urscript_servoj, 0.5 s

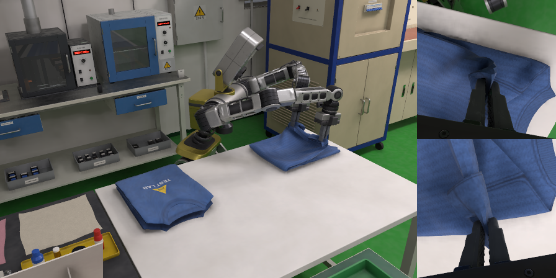R joints 114 -6 -121 43 -53 97 77, 530 -26 91, -10 -14 -98, 57 80 -18, 8. L joints 110 37 -93 109 -64 87 37, 370 85 91, -10 -14 -98, 57 81 -18, 5. Torso joints 236. Base. Camera 779 -1644 854, -41 80 -43, 90 44 -3
servoj([1.9820, -0.1053, -2.1071, 0.7426, -0.9175, 1.6951, 1.3372]) # right
rq_move(237) # right
servoj([1.9207, 0.6371, -1.6235, 1.9018, -1.1158, 1.5179, 0.6536]) # left
rq_move(242) # left
set_torso([0.236])
set_base([0.000, 0.000, 0.0000])

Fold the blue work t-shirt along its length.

servoj([1.8825, -0.2170, -2.1256, 0.5405, -0.9403, 1.7094, 1.2792]) # right
rq_move(240) # right
servoj([1.8889, 0.6867, -1.6779, 1.9020, -1.1634, 1.4818, 0.5864]) # left
rq_move(244) # left
set_base([0.000, 0.000, -0.0001])
